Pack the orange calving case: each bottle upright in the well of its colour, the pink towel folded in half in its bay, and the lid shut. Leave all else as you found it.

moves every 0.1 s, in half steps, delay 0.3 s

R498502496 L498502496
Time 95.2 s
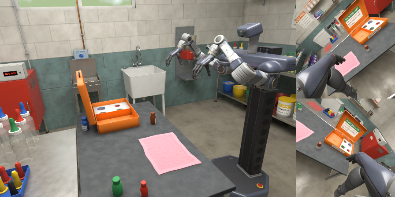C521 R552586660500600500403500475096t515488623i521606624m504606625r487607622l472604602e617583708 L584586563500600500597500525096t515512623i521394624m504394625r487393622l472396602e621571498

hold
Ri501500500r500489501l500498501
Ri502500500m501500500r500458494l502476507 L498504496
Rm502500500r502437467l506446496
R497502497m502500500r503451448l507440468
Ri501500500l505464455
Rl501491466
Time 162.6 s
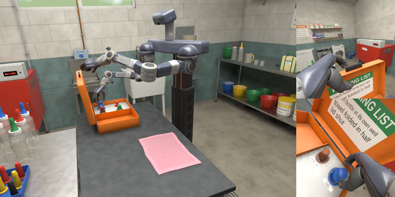C521 R390654644500600500425500434053t515512624i524581625m506581625r490540566l479539559e475617699 L394575587454573551589539524053t515487624i524420626m506419626r490460566l479461559e501567518

R563498414499482502500e493512484 L589542455487522500500e576516444
R565500414498482499500e487516481 L587544453487522500500e580518450
R564500413498482499500e481514476 L587542453487522500500e582522456
R564498413500482500500e476514472 L590542453487520500500e584528463
R564498413500482500500e472516468 L590542453488520498500
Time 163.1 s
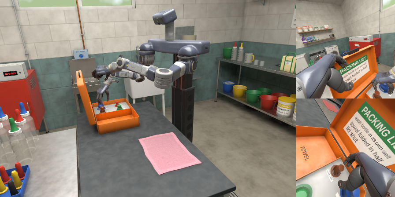C521 R404650624499600500436499423054t515512624i524581625m506581625r490540566l479539559e474619697 L417587574463579549591541503054t515488624i524419626m506418626r490460566l479461559e520572500

R564500413498484499500e469514466 L587542453488522498500
R563498414497484500500e466514460 L587542453486522498500
R564498415499482502500 L589542455486522498500
R564500415499482502500 L589542455487522500500
R563500414500482500500 L587542453487522500500
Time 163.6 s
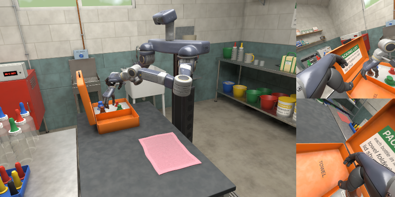C521 R421650600500600499450499413054t515512624i524581625m506581625r490540566l479539559e468623689 L441599561473584546590540481054t515488624i524419626m506418626r490460566l479461559e544580491

R563498414498482499500 L587544453487520500500e579536515
R563498414497482500500 L586544455488520498500e578526516
R563498414499482502500 L586544455487522497500e571524521
R563500414499482502500 L586544455486522498500e569522524
R563500414497482500500 L587544453486522498500e566518527
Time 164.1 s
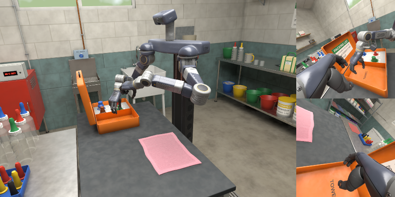C521 R439650576500600499466499406054t515512624i524581625m506581625r490540566l479539559e457627673 L465611548481590540584536460054t515488624i524419626m506418626r490460566l479461559e568593492

R564498415498482499500 L589542455488522498500e562514529
R564498415498482499500 L589542455488520498500e559508529
R563500414497482500500 L587544453486520498500e555504528
R563500414497482500500 L586544455486520498500e549502529
R564498415497482500500 L586544455487522497500e545498528
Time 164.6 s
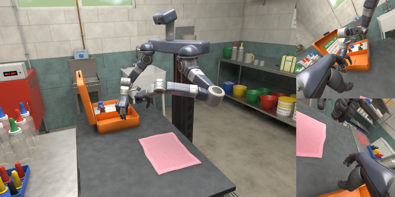C521 R456650552500600499482499402054t515512624i524581625m506581625r490540566l479539559e447625651 L489623535488594532574530440054t515488624i524419626m506418626r490460566l479461559e588599500

R563498417497482500500 L583550458487522497500e538498527
R561498416497482500500 L575558461488520498500e532500524
R561498416497482500500 L568568466488520498500e526504522
R561498416497482500500 L563576469486520498500e517508520
R560502417497482500500 L559580471486520498500e510510516
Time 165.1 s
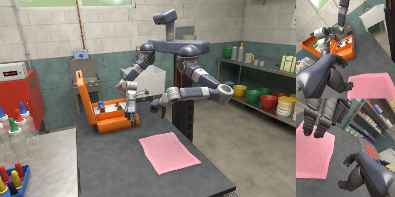C521 R473650528500600498499498400054t515512624i524581625m506581625r490540566l479539559e444619625 L513635522494597522561521424054t515488624i524419626m506418626r490460566l479461559e602600509

R557508420497484500500 L556582474487520500500e508508515
R551524431497486500500 L553582474487520500500e507508511
R542546441497490500500 L552578476487520500500e504508508
R533568455 L542564481490516499500
R524580465 L529544488493510499500
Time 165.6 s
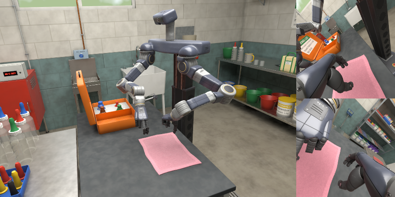C521 R490651504501600498516498401054t515512624i524581625m506581625r490540566l479539559e451610601 L530657513497599512546512412054t515488624i524419626m506418626r490460566l479461559e608602516

R517574477 L515524495496506499500
R509552487
R502530494 L500500503
R500512500 L500498503
hold
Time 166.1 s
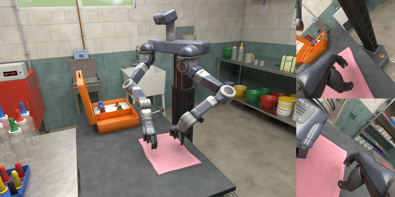C521 R499668491501600497520497402054t515512624i524581625m506581625r490540566l479539559e465610591 L540672507498600504534505406054t515488624i524419626m506418626r490460566l479461559e608604518

hold
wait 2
R499498504 L497498503
R496498505 L496498505
hold
hold
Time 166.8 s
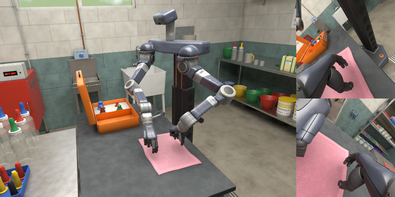C521 R500672490501600497520496402054t515512624i524581625m506581625r490540566l479539559e467611590 L540673507499600504534504406054t515488624i524419626m506418626r490460566l479461559e608604518

hold
R498514506 L499514504
R496530507 L496530507
R496540507 L496540507497502500500
R496540507t500505500i500496500m500496500 L498542506t500495500i500504500m500505500
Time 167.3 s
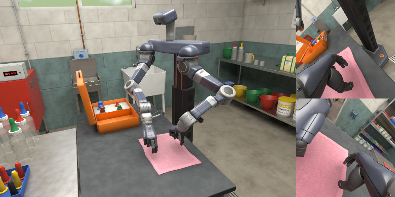C521 R499673490501600496520496402054t515512624i524581625m506581625r490540566l479539559e467611591 L540673507499600504534504406054t515488624i524419626m506418626r490460566l479461559e608605518

R498532506i500495500m500495500 L499532504500500500500t500494500i500505500
R500518503t500505500i500495500m500495500 L502518504i500506500m500505500
R500506503500500500500t500504500i500495500m500495500 Lt500495500i500507500m500506500
R500506503i500495500m500495500 L500508503t501500500i500507500
Rt501505500i500495500m500495500 Li500507500m500506500
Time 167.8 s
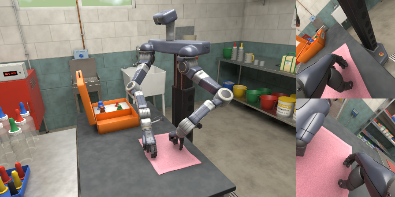C521 R498682491501600497520496402048t515514624i524577625m506577625r490540566l479539559e470613591 L539682508499600504534504406048t515485624i524423626m506422626r490460566l479461559e605609519

Ri500495500m500495500 Lt501499500i500508499m500506499
Rt501506500i500495500m500495500 Li500509499m500506499
Ri500495500m500495500 Li499504499m500506499
Rt501502500i500495500m500494500 Lm500505500
Ri500495500m500494500 Lm500505500
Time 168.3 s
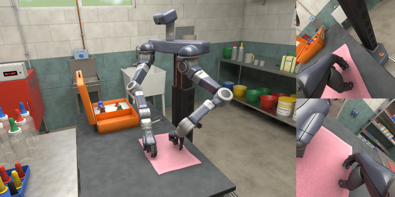C521 R498682492501600497520497402040t514515625i524570625m506570625r490540566l479539559e470613591 L539682509499600503533504406044t515488624i524429626m507428626r490460566l479461559e605609519

Ri500495500m500494500 Lm500506500
Ri499495500m500493499 Li500501500m500504499
R499508504i499494500m500493499 Lt501485498i499507498m499507497r500500499l500500499
Ri500494500m500493499 Lt502472495i499513497m499513495r500500497l500500497
Ri500494500m500494500 Lt503462490i498517495m499517493
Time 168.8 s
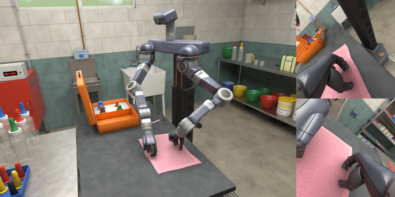C521 R498682491501600497520497402034t514514625i524563626m506564626r490540566l479539559e470613591 L539682509499600503533504406041t515487624i524431626m507432626r490460566l479461559e605609519

Ri500493500m500494500 Lt504464490i498514496m499513495r500500497l501499497
Ri500493499m500493499 Lt503477492i499512497m500510497r500500497
Ri500492499m500495499 Lt503482493m500509498l501499498
Rt501506500m499497499 Lt503480492i498513496m499511497r500500497l500500498
Rt502519497i498493497m499492496r500500499l500500499 Lt503477491i497514495m499512496l500500498
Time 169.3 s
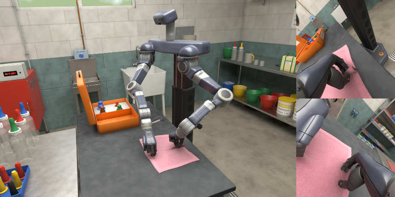C521 R499682491501600497520497402028t514513625i524555626m507556627r490540566l479539559e470613591 L539683508499600503534504406003t515463620i522444623m505446621r490460562l479460556e605609519

R499506504t503532493i496488495m498486493r500500497l500500497 Lt503476490i498514495m499512495r500499497l500500498
Rt505541488i495485493m498483491e497496497 Lt503475489i498515494m499513494l500499498
Rt504532489m499488494r500500497l501500497 Lt503474489i497516494m499514493r500499498
Rt504529489i496488494m499488494r500500497 Ll500499499e500494494
Rt504531488i496487493m498486493r500500497l501501498 L500504500t504472488i499517493m500513493r499499499
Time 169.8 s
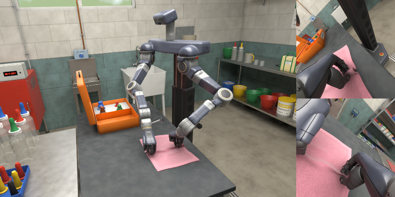C521 R498683492501600497520497402001t515528623i523544623m505545622r490540564l479539557e470613591 L539683509498600504534504406001t515464622i523447624m504450623r490459558l479459552e605609519

Rr500500497l500500498 Lm499513493
Rt504533487r500500497l500500498 Lr500499499
Rr500501497l500500498 Lt506471487m499513492r500499499
Rl500501498 Lt505470487i502516493m498514492
R499500504t504534486 L501500498
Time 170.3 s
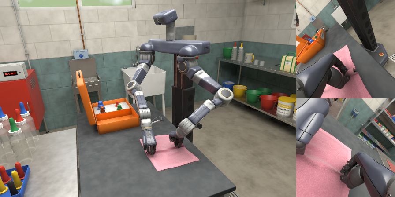C521 R498683491501600497520497402000t515529623i522544623m506544624r490540560l479540554e470612590 L539683509499600504533504406001t513465623i517448624m506451624r490458556l478458551e605608518

R499494504r499501499l500501499 L503494500i499517492
R497484503l500501499 L504484501t503468486i493515493m497515491
R497470503i495487493r500502499 L502472501m497515492
R496456505 L497458503i495517493
R495446506 L496448505i496518492m497516491
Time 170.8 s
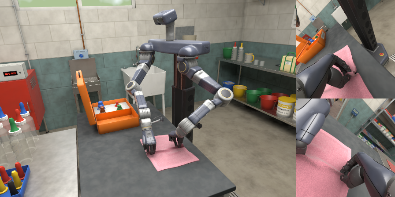C521 R498682491501600497520497402000t515529624i523544624m506545624r490541557l478541552e469613591 L539682508499600504534504406000t514465623i524450625m507452624r490457556l478458551e605608518

R493436505 L493438505t505467485i495518492
R489428504r499501500 L489428504t504466485m497516491e504472485
R479422506 L479424506i494517492e500470479
R472422508 L471424509t505465484i495518491m497516490e491474474
R460426510 L460426510
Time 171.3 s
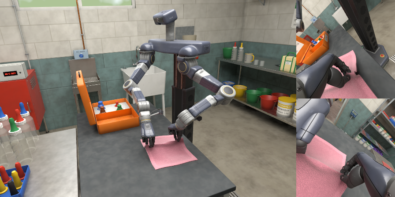C521 R497668492501600497520496402000t515529624i523544624m506545624r490543556l478542551e464611592 L537668509499600503534504406000t514466624i523451625m507453625r490457556l478458551e608604517

R448430511500498500500 L448428511500498500500
R437436512e463472510 L437436515
R429442516500498500500 L428444517500498500500
R421452519500496500500 L419452521500496500500e439484454
R417458521 L414460524e431484455
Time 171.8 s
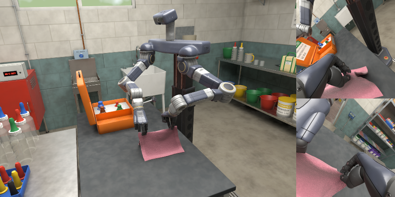C521 R486648493501600496521496402000t515529624i523544624m506545624r490543556l478542551e455605594 L526648510499600503534504406000t514466624i524451625m507453625r490457556l478458551e605598510

R416466525502498501500 L414466527e429488460
R417472529 L419472531499498502500e428490468
R421478535500498500500 L422478536e428492473
R425480539 L425482539e429494479
R431486541 L432486540502498501500e432494484
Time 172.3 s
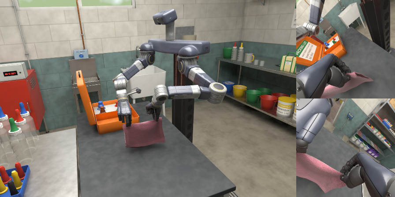C521 R463636498500600497523497403000t515529624i523544624m506545624r490543556l478542551e445600600 L504636516499600503536504407000t514466624i524451625m507453625r490457556l478458551e587593498

R439492540 L439490540e438496489
R449496538 L448496540e446498493
R457496535 L459498536
R465498528 L467498530
R472498524 L475498523
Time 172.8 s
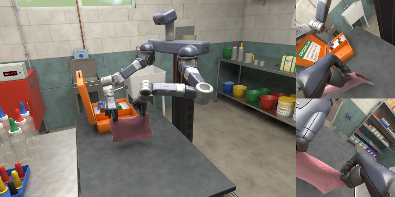C521 R444633508501600496524496403000t515529624i523544624m506545624r490543556l478542551e437600610 L484633526499600504537504407000t514466624i525451625m507453625r490457556l478458551e569591492

R482498519 L483498517
R490498512 L488498511
R495498506 L495500506
L499500504
hold
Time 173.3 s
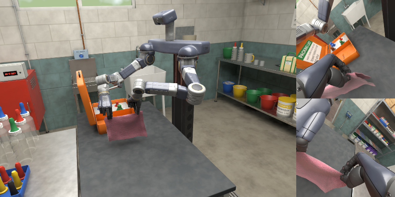C521 R436632514501600496524496403000t515529624i523544624m506545624r490543556l478542551e435601615 L476632532499600504537504407000t514466624i525451625m507453625r490457556l478458551e559591492

hold
R500500503
hold
hold
R499500510 L499500510
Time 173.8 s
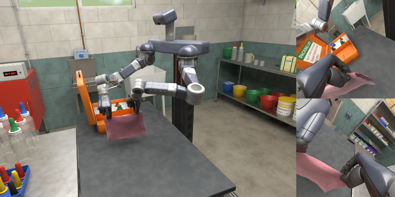C521 R436632515501600497524497403000t515529624i523544624m506545624r490543556l478542551e435601616 L476633532498600504537504407000t514466624i525451625m507453625r490457556l478458551e558591492

R495500522 L496500520
R488502539 L489502538
R480506554 L482506555e466498503
R476508571 L475508573e454498505
R470510585 L471510583e445502509
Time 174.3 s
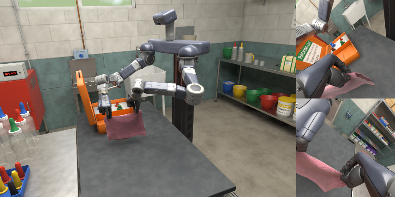C521 R435633517500600497524496403000t515529624i523544624m506545624r490543556l478542551e434602617 L475633535498600504538504407000t514466624i525451625m507453625r490457556l478458551e557592492

R468512591e497522571 L470510590e439504513
R468512591e500518571 L469512592e435504518
R470512590 L470512590e434504522
R470514588503500500500 L470514588e434504525
R471518583 L471518583502500501500
